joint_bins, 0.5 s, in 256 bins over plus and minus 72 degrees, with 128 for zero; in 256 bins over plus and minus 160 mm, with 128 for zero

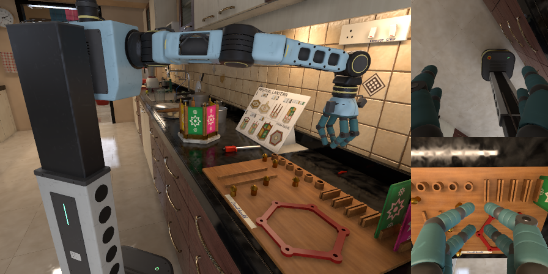R joints 86 108 -99 46 -80 82 -103, 127 -785 190, 0 0 -100, -77 -64 0, 12, tips 19 -14 131, 19 14 131, -19 14 131, -19 -14 131. L joints 127 67 -105 121 112 -99 144, 382 252 358, 0 0 -100, 0 -100 0, 112, tips 19 66 131, 19 -66 131, -19 -66 131, -19 66 131. Torso joints 789. Base. Camera -588 -624 415, 90 31 -32, 33 -95 1

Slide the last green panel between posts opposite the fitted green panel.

128 129 129 130 127 128 130 27 128 128 128 128 128 128 128 128 128 128 128 128 127 128 128 127 127 128 127 255 128 128 128 128 128 128 128 128 128 128 128 128 128 62 70 128
